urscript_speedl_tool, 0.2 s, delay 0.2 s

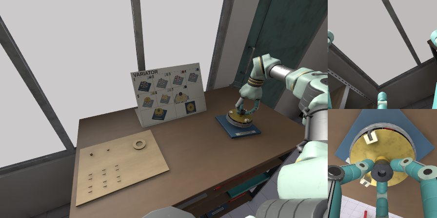R 406 440 590, -3 100 0, 93 3 37, 27, tips 0 -22 147, 19 11 146, -18 10 146. L -525 133 43, -31 7 95, 95 5 31, 142, tips 0 82 147, 71 -41 147, -71 -41 147. Base. Head -30 36. Camera 546, 0 59 81, 100 0 0

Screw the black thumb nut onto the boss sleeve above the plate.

speedl(in_tool([-0.001, 0.001, -0.005, -0.02, 0.08, 2.00]), a=5) # right
rq_move(232) # right
set_thumb([0.000, 0.000, 0.000]) # right
set_index([0.006, 0.006, 0.005]) # right
set_middle([-0.005, 0.000, 0.005]) # right
speedl(in_tool([-0.001, -0.002, 0.000, 0.00, 0.00, 0.00]), a=5) # left
rq_move(0) # left
set_thumb([0.000, 0.000, 0.000]) # left
set_index([0.000, 0.000, 0.000]) # left
set_middle([0.000, 0.000, 0.000]) # left
set_base([0.000, 0.000, 0.00])
set_head([0.00, 0.00])
